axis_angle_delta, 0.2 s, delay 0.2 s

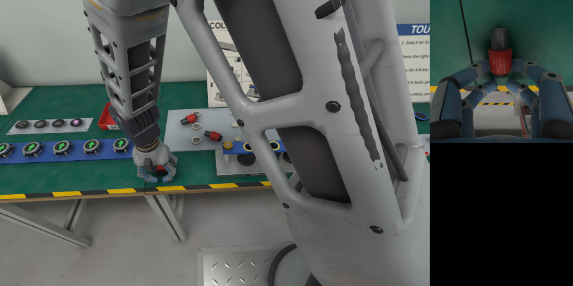R 614 334 18, 0 1 -100, 0 -100 -1, 28, tips 19 -23 147, 18 21 146, -18 15 145, -18 -15 145. Base. Head -4 51. Camera 298 185 546, 63 -4 -78, -7 -100 0

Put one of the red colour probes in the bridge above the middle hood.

position: 1.1 0.0 2.2; gripper: 1.4; thumb: 0.0 0.3 -0.1; index: 0.0 -0.4 -0.1; middle: 0.0 0.2 0.1; ring: 0.0 -0.2 0.1
base: 0.0 0.0 0.0
